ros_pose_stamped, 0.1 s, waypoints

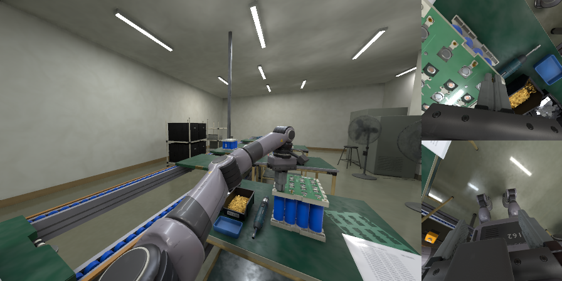R 341 20 359, 0 0 -100, 0 -100 0, 94. L 509 519 165, -1 1 -100, -99 17 1, 4. Camera 86 88 407, 30 95 -11, 95 -30 0
right_pose: {position: {x: 0.3405, y: 0.0200, z: 0.3588}, orientation: {x: -1.000, y: 0.000, z: 0.000, w: 0.001}}
right_gripper: {position: 0.0940}
left_pose: {position: {x: 0.5085, y: 0.5186, z: 0.1650}, orientation: {x: 0.644, y: -0.765, z: -0.007, w: 0.003}}
left_gripper: {position: 0.0043}

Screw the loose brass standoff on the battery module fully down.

left_pose: {position: {x: 0.5088, y: 0.5186, z: 0.1654}, orientation: {x: 0.448, y: -0.894, z: -0.005, w: 0.005}}
left_gripper: {position: 0.0002}
